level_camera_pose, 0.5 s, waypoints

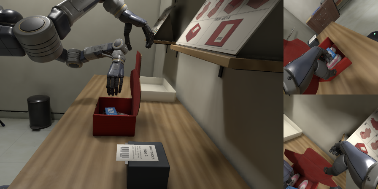R -9 40 776, 19 98 5, 94 -20 26, 58, tips 15 10 124, 21 84 126, 4 83 125, -12 84 122, -27 86 109. L -125 271 870, 0 100 -2, 4 2 100, 34, tips 15 -22 124, 21 -71 125, 4 -72 125, -12 -72 122, -28 -74 110. Base. Camera 1193, 3 30 95, 100 -9 0
R498510444519598505594480526058t500500500i500500500m500500500r500500500l500500500 L469568468500600498504502600034t500500500i500500500m500500500r500500500l500500500 B500500500

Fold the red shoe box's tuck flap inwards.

R498513444518598506595481527033t500514500i500487500m500486500r500486500l500487500 L469574468500600498504502600034r499500500 B500501500
